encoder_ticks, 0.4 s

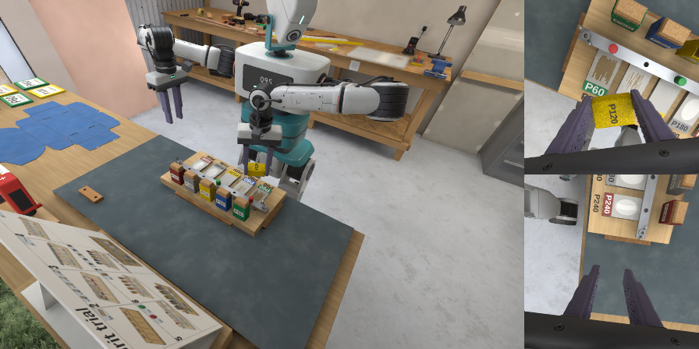R joints 112 58 -88 118 110 -102 -27, 371 -241 1051, 0 1 -100, 100 -1 0, 37. L joints 116 35 -107 118 109 -79 112, 367 116 975, 0 0 -100, 54 -84 0, 59. Torso joints 346. Base. Camera 923 427 1512, -67 -35 -65, -52 85 8
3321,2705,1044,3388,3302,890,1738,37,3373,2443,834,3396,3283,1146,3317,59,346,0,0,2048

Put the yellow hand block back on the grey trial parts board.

3321,2706,1045,3388,3302,889,1738,37,3385,2613,764,3463,3229,1143,3368,49,346,0,0,2048
